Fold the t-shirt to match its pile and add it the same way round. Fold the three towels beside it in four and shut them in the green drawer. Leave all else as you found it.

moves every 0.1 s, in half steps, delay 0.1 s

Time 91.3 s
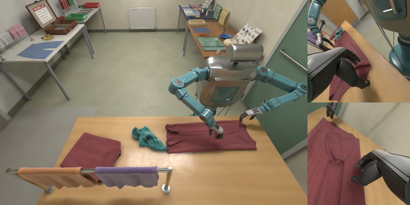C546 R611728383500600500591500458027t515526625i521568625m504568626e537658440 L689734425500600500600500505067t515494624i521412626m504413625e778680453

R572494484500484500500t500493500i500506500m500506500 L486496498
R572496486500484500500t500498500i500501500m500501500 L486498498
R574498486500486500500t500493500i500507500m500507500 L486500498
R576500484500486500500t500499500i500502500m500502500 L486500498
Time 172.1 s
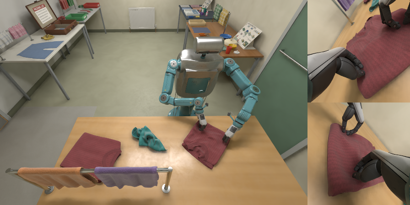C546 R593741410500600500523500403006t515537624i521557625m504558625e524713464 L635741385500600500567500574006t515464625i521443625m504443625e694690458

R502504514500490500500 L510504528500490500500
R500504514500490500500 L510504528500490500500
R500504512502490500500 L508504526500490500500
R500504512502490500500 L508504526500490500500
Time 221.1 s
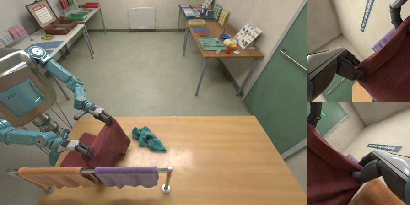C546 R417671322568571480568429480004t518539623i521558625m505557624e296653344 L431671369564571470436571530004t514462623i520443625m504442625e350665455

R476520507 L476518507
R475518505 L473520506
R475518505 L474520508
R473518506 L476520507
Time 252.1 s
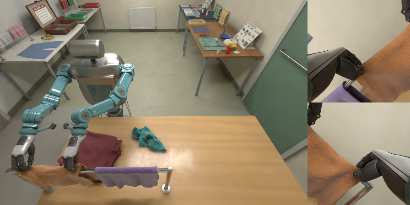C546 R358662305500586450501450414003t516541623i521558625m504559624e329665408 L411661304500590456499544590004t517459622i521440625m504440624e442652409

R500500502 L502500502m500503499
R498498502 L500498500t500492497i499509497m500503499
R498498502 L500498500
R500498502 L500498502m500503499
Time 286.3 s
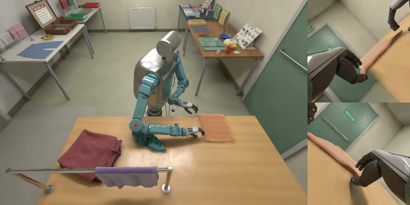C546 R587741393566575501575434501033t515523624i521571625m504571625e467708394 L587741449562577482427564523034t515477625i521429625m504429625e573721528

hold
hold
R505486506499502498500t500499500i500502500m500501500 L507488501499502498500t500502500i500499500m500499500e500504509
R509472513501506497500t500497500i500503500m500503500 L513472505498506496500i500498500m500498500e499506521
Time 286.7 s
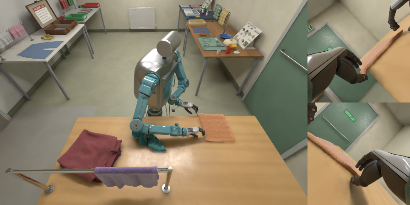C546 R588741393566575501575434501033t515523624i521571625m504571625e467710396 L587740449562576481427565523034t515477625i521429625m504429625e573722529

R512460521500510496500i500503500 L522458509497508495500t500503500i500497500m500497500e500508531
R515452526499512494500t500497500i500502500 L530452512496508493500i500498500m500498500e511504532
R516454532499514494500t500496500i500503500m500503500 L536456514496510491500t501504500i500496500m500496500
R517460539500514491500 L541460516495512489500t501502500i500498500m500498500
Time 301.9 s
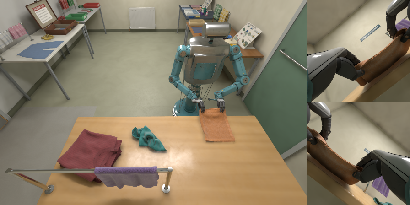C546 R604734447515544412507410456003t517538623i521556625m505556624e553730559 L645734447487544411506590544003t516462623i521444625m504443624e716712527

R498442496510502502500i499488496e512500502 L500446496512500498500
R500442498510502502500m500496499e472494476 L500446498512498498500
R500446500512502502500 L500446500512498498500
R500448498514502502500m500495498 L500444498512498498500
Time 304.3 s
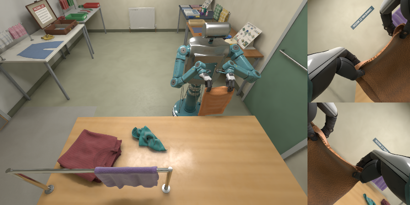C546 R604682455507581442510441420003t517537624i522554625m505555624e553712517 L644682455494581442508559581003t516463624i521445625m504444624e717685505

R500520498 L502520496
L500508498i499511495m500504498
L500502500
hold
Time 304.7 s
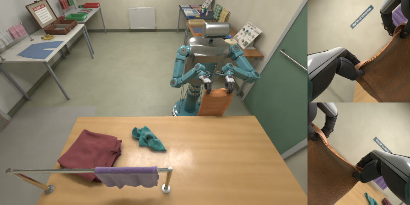C546 R604686454507581442509441420003t517537624i522554625m505555624e553715522 L644686454494581441508559580003t515463624i520445625m504445624e718688507

Lt502481493
hold
hold
Li500512496
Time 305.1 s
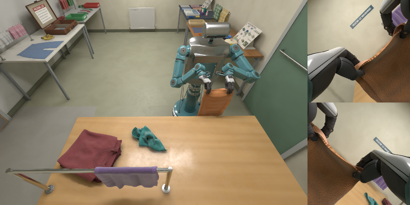C546 R604686454507581442509441420003t517537624i522554625m505555624e553715522 L644686455494581442508559581003t515463624i520445625m504444624e718687507

hold
hold
Lm501505498
hold
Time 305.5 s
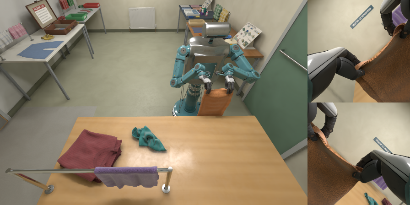C546 R604686454507581442509441420003t517537624i522554625m505555624e553715522 L644686455494581441508559580003t516463624i521446625m504445624e718687507

hold
hold
hold
hold
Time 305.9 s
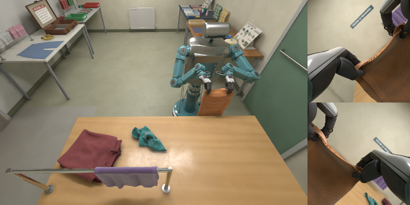C546 R604686454507581442509441420003t517537624i522554625m505555624e553715522 L644686455494581441508559580003t516463624i521446625m505445624e718687507

hold
hold
hold
hold
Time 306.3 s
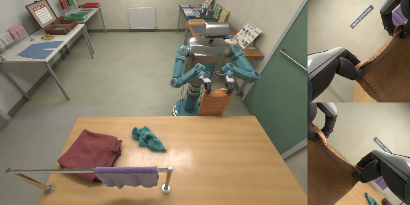C546 R604686454507581442509441420003t517537624i522554625m505555624e553715522 L644686455494581441508559580003t516463624i521446625m505445624e718687507

hold
hold
hold
hold
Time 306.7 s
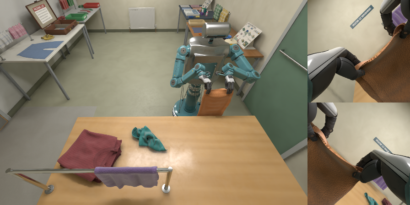C546 R604686454507581442509441420003t517537624i522554625m505555624e553715522 L644686455494581441508559580003t516463624i521446625m505445624e718687507

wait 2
R500488500504500500500 L500486502504500500500
R500476502506500500500 L500474504506500500500
R500466506508502500500e508468460 L500464506508500500500
R500460510512500502500e500454448 L500460508512500498500
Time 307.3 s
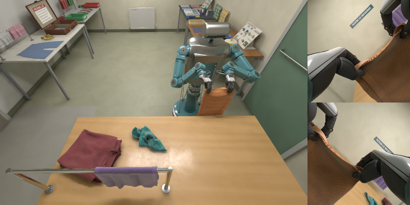C546 R604684454507582444509443418003t517537624i522554625m505555624e554713519 L644684455494582443508557582003t516463624i521446625m505445624e717686506

R500460512514500502500e498446446 L498460512514500498500
R500464512514500502500e498446452 L500464514514500498500
R500472514514500502500e502452462 L500472514514500498500
R504476516514500502500e496452464 L500478514516500498500
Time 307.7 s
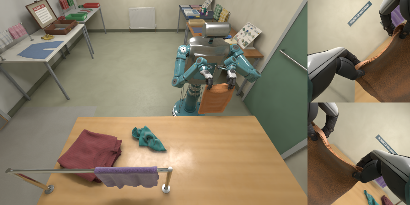C546 R604675458505588452510452413003t517537624i522554625m505555624e554701507 L644675458495588452509548587003t516463624i521446625m505445624e713679501

R512478516512496502500e444408455 L500486516516500498500e490474488
R502492518514498502500e394366459 L500492518514500498500e496472490
R488510522516504500500e412394481 L500502522512498498500e504474494
R490518524512504498500e454448498 L498514524510500500500e510478498
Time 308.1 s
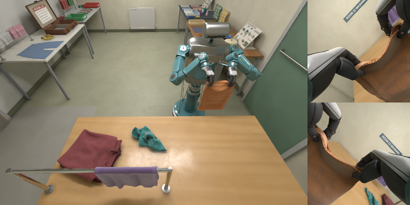C546 R604672462504592461511461409003t517537624i522554625m505555624e539679499 L644672462496593462509538592003t516464624i521446625m505445624e712673499

R500522518506500500500t500519493e474478504 L500522518504500500500t501480492e518482502
R500528508e476488506 L502528510e520486504
R500530502498500500500e474492510 L500528502498500500500e522490506
R500530498496500498500e478504512 L500530496496500500500e518502508
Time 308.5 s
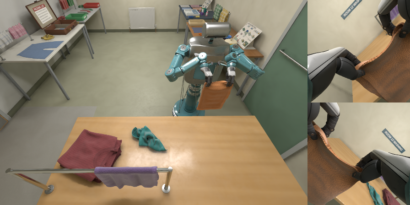C546 R604678465504593464510464407003t517537624i522554625m505555624e534676501 L644678466496593464509536593003t516464624i521446625m505445624e716670499

R500528492494500498500 L500528492494500500500
R500528488494500500500 L500528490494500500500
R500522486 L500522488
R498516488498500500500 L502516488498500502500
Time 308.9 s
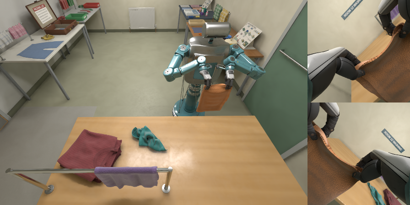C546 R604683463504592461510460409003t517537624i522554625m505555624e532678502 L644683464497592461509539592003t516464624i521446625m505445624e717673501

R500510494 L500508492
L500504498498500500500
R500500500 L500500500
hold
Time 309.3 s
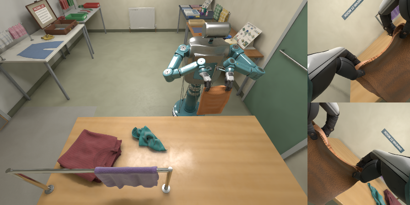C546 R604685462504591460510460409003t517537624i522554625m505555624e531680503 L644685462496591460509541591003t516464624i521446625m505445624e718674502

hold
hold
hold
hold
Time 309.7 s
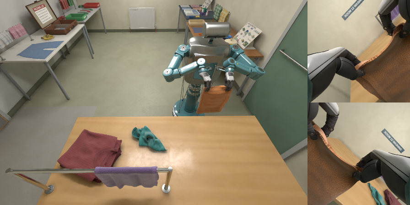C546 R604685462504591460510460409003t517537624i522554625m505555624e531680503 L644685462496591460509541591003t516464624i521446625m505445624e718674502

hold
hold
R500506498498500500500 L500506496
R500514494 L500514492498500500500
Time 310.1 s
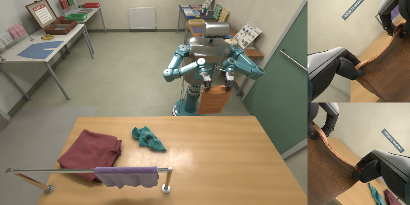C546 R604685462504591460510459409003t517537624i522554625m505555624e531680504 L644685462496591460509541591003t516464624i521446625m505445624e718674502

R500520488496498500500 L500522488496500500500
R500522484494498500500 L502526486496500500500
R500522482494500500500 L500524480494500500500
R500520478494500500500 L500518476494500500500
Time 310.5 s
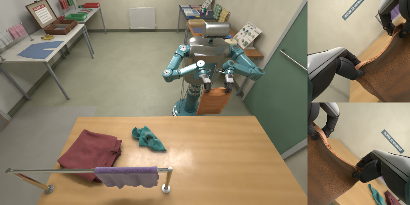C546 R604690459505590457510456411003t517537624i522554625m505555624e530683506 L644690459496590457509543590003t516464624i521446625m505445624e719678503

R500512474494500498500 L500512474494500500500
R500508470494500498500 L500508470494500502500
R500504466494500500500 L500504466494500502500
R500504464494500500500e498494498 L500502466e504494500
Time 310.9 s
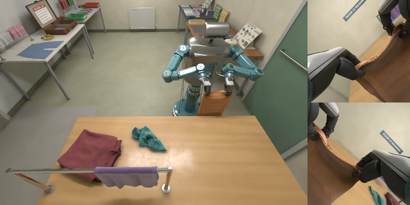C546 R604692453505588453510453413003t517537624i522554625m505555624e529684507 L644692453495588453508547588003t516463624i521446625m505445624e720679504

R500502466e498494498 L500504466496502500500e502494498
R498504468496500500500 L500506466494500500500e502500500
R500508468494500500500 L500510468494500500500
R500514468494500498500 L500512470494500502500
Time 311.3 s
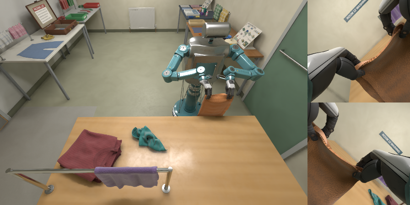C546 R604693445505586450510450414003t517537624i522555625m505555624e529684506 L644693445495587450509550586003t516463624i521446625m505445624e720679504

R500518470496500498500 L500516470
R500520472496500500500 L500520470496500500500
R500520472496498500500 L500522472496500500500
R500520472496500500500 L500520474496500500500
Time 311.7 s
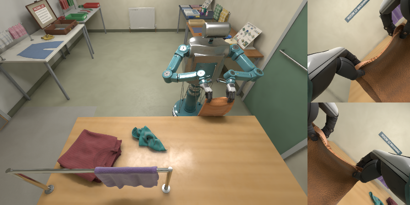C546 R604696439506585447509447416003t517537624i522555625m505555624e530686507 L644697439495585448508552585003t516463624i521446625m505445624e719680504

R500520472496500500500 L500520474496500500500
R500522474496500500500 L500522474496500500500
R498524476 L500524474
R500524476498500498500 L500526476498500502500
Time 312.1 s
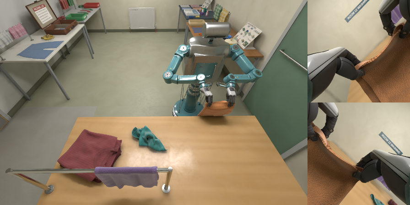C546 R604701433506583445510445417003t517537624i522555625m505555624e531688507 L644701433495584445508555583003t516463624i521446625m505445624e718683505

R500524476496500498500e504504500 L500524476e496506500
R500526476 L500526476498500500500e496504498
R500526476498500500500 L500524476496500500500
R500526476498500500500 L500526476
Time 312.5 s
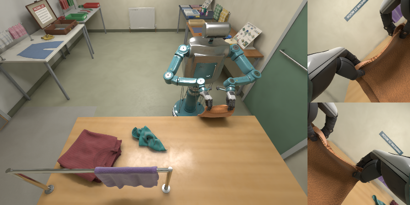C546 R604706428507582444509443418003t517537624i522555625m505555624e532689507 L644707428495583444508556583003t516463624i521446625m505445624e717684505

R500524476 L500526478498500500500i499512495
R500526478498500500500 L500526478
R500526478 L500524476498500500500
R500526478498500500500 L500524476
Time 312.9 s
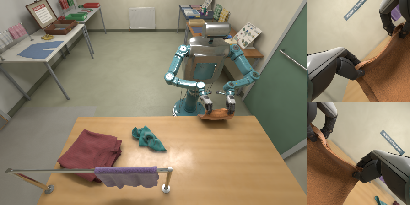C546 R604712423507582443509442419003t517537624i522555625m505555624e535691507 L644712423495582443508557582003t516463624i521446625m505445624e714687505

R500522478 L500524480
R500520482 L500522482498502500500
R500516486 L500516486
R500512490498500500500 L502512490
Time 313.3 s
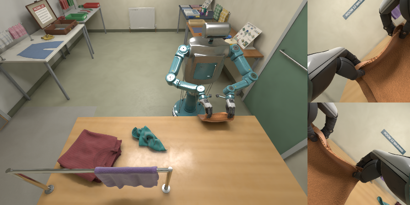C546 R604717418507581442509442419003t517537624i522555625m505555624e537693507 L644717418494581442508558581003t516463624i521446625m505445624e712689505

R500506494 L500506494
hold
hold
hold
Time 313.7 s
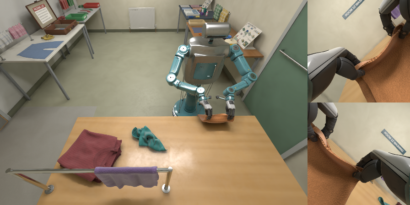C546 R604719416507581441509441420003t517537624i522555625m505555624e538694507 L644719417494581442509558581003t516463624i521446625m505445624e711690505

hold
R500502494 L502502496
R500504488 L502502490
R500504482502500500500 L500504482
R498504478 L500506478502498500500e486492492
R498506474502500500500 L500506476e486490490
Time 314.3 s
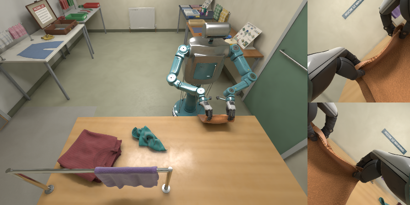C546 R604719414507581442509441419003t517537624i522555625m505555624e540694506 L645720415494581442509558581003t516463624i521446625m505445624e710690504

R500508474 L500506476
R500510474502500500500 L500508476502500500500
R498506474502500500500e516486488 L500506474
R498506474502500500500 L500506474
